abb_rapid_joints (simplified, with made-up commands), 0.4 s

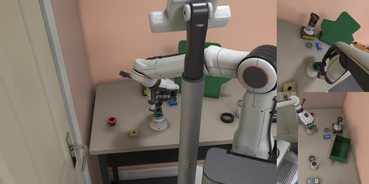R joints -71 -5 120 -63 80 80, 325 368 105, 1 1 -100, 97 -25 0, 6, tips 26 47 154, 25 85 157, 9 64 89, -14 61 79, -31 60 72. Torso joints 435. Base. Camera -612 58 854, 76 33 -56, 36 -93 -5
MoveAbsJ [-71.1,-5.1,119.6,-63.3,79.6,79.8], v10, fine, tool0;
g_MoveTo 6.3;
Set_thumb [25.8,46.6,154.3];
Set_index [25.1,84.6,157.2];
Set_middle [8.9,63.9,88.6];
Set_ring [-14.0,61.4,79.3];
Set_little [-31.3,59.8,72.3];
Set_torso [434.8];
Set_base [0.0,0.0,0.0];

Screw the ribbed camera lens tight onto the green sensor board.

MoveAbsJ [-70.0,10.8,101.6,-65.6,112.8,95.8], v200, fine, tool0;
g_MoveTo 0.0;
Set_thumb [26.0,61.7,146.9];
Set_index [28.9,65.8,147.4];
Set_middle [8.9,64.0,88.5];
Set_ring [-14.2,61.8,78.9];
Set_little [-30.8,59.7,72.4];
Set_base [-0.1,0.1,0.0];
